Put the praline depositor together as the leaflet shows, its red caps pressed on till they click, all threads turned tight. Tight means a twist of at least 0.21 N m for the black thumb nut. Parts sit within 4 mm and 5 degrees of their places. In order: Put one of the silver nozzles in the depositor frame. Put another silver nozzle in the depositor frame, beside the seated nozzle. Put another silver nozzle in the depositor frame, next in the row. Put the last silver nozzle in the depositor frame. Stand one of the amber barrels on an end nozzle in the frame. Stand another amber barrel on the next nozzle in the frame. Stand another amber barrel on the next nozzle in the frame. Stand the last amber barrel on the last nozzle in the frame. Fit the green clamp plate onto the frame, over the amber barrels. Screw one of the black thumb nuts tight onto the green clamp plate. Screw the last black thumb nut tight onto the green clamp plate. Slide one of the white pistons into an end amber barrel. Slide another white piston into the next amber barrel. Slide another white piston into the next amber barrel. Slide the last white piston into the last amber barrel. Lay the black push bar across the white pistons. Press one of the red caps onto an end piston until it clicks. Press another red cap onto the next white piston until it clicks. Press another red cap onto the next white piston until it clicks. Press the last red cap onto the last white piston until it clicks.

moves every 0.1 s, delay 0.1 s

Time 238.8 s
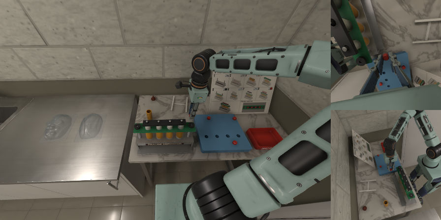C547 R529614352500600500498500600020e587524289

R455475494
R455477491
R455478489
R456478486
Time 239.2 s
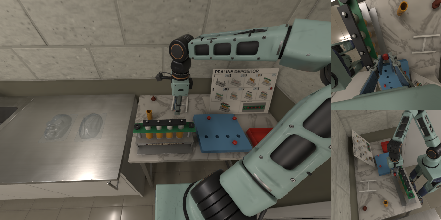C547 R509603348500600500498500600020e576518293

R456478482
R457480479
R458483477e477491502
R461487476
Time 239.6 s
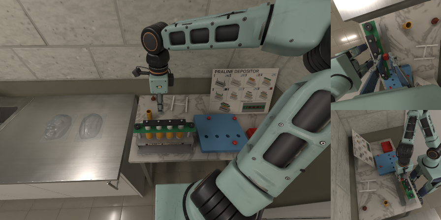C547 R490594339500600501498499600020e564512294

R468497478
R476506483
R487513491
R496514497
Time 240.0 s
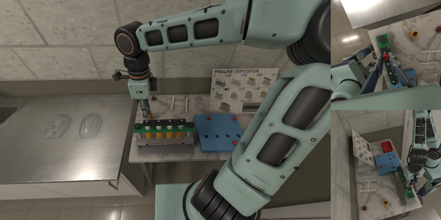C547 R479596332500600500498500600020e557510294

R501509500
hold
R501500500
hold
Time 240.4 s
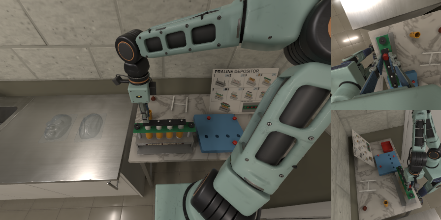C547 R479598332499600500498500600020e557510295

hold
R500502500
R500505500
R500507500
R500508500
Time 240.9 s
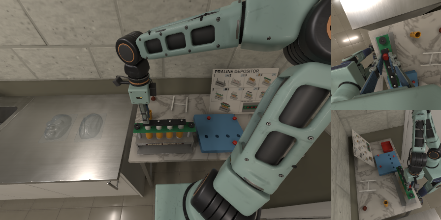C547 R479600332500600500498500600020e557510295

R500507500
R500506500
R500507500
R500508500
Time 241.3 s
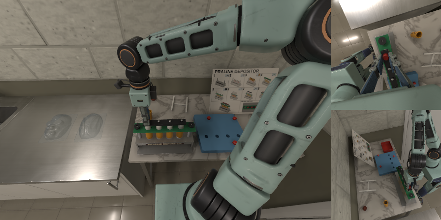C547 R479602332499600500498500600020e556511296

R500510500
R501512500500500500500
R501512500
hold
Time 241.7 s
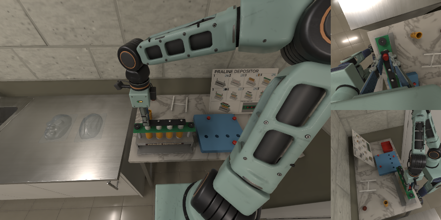C547 R479603332499600501498499600020e556511296

hold
hold
R501504500
R501499500
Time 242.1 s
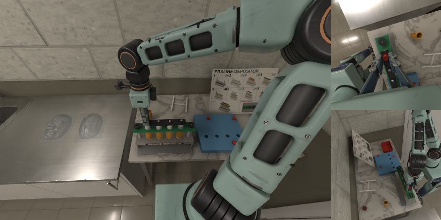C547 R479603332499600501498499600020e556511296

R501498500
R501498499500500500514
hold
R500499500
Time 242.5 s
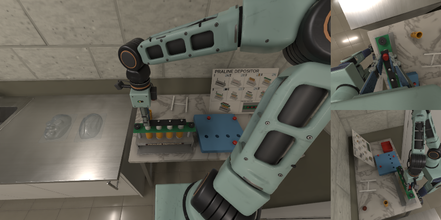C547 R479603331499600501498499600032e557511295

hold
R500498501
R502487501
R506476503
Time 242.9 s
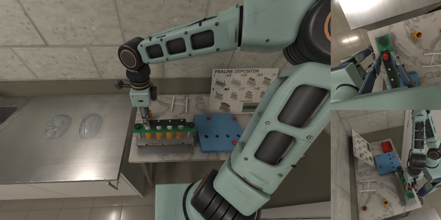C547 R480600332499600501498499600034e558510294

R521477509
R537483516
R547494521
R549504522
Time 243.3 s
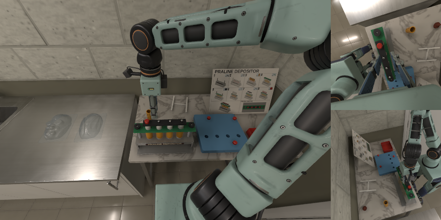C547 R494593338498600501498499600034e568513291

R547511521
R547514521e528515498
R547515520e526515498
R547516520e523515497
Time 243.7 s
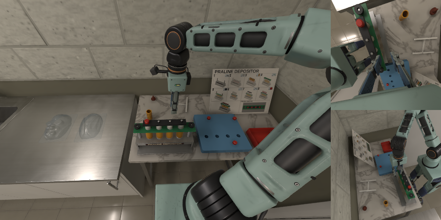C547 R514599347498600500498500600034e581520289

R547518520500500499500e521515496
R546519521e519515497
R544519520e518515498
R544519520e517516499
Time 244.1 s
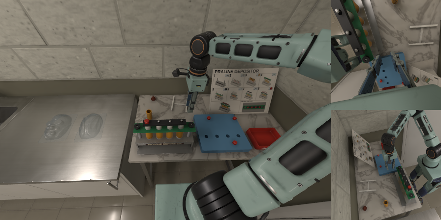C547 R535607356499600500498500600034e591527288

R545521520e517517500
R544523520e516517501
R542525518e514517502
R541528518e514519503
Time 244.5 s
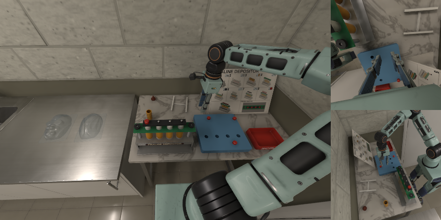C547 R554617364499600500498500600034e598535289

R538531517e513520505
R533533515e511520506
R523532511501500499500e509518506
R513530506e507515506
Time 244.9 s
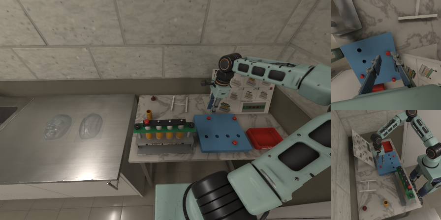C547 R569631370499600500498500600034e603544291

R505524503e504510504
R501517501e502507503
R500509500
hold
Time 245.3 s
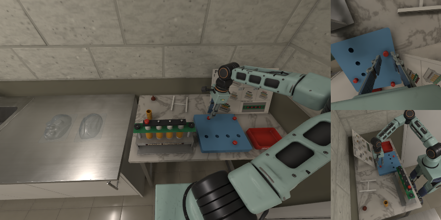C547 R570639371500600500498500600034e605548293

hold
hold
R500509500
R500518500
R500518500
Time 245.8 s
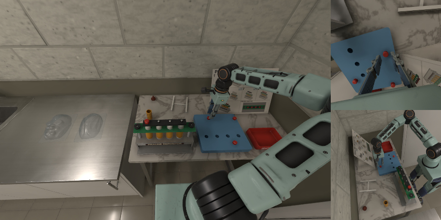C547 R570642371500600500498500600034e605549294

R500513500
hold
R499502500
hold
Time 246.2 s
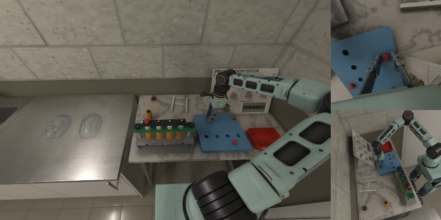C547 R570646371500600500498500600034e605551295

R500500500500500500480
hold
hold
hold
